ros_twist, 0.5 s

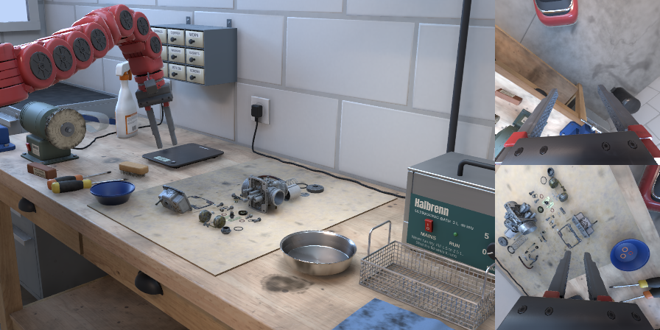R 529 -572 165, 3 -21 -98, -11 97 -21, 25. L 654 169 217, 0 0 -100, 0 100 0, 80. Camera -819 -814 526, 95 3 -30, 3 -100 0

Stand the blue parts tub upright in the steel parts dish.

right_twist: {linear: {x: 0.050, y: 0.041, z: -0.009}, angular: {x: -0.11, y: -0.06, z: 0.08}}
right_gripper: {position: 0.025}
left_twist: {linear: {x: 0.001, y: -0.001, z: -0.001}, angular: {x: 0.00, y: 0.00, z: 0.00}}
left_gripper: {position: 0.080}
